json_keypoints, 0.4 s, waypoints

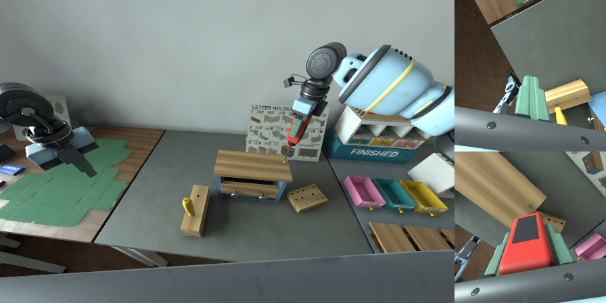R 525 -262 1116, 2 0 -100, 70 -72 1, 42. L 412 377 1075, -1 0 -100, 69 -72 -1, 0. Base. Head -3 45. Camera 121 -3 1424, 71 -4 -70, -5 -100 0
{"right": {"points": [522.8, -262.3, 1235.8, 503.0, -239.6, 1115.6, 546.2, -283.9, 1116.0]}, "left": {"points": [413.2, 376.7, 1195.4, 419.3, 369.7, 1075.3, 405.5, 384.1, 1075.4]}, "base": [0.0, 0.0, 0.000], "head": [-0.052, 0.778]}

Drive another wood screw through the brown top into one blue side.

{"right": {"points": [524.2, -263.8, 1224.2, 506.6, -245.1, 1104.1, 542.8, -282.5, 1104.3]}, "left": {"points": [414.3, 376.1, 1196.5, 420.5, 369.1, 1076.4, 406.7, 383.6, 1076.5]}, "base": [-0.1, -0.2, 0.000]}
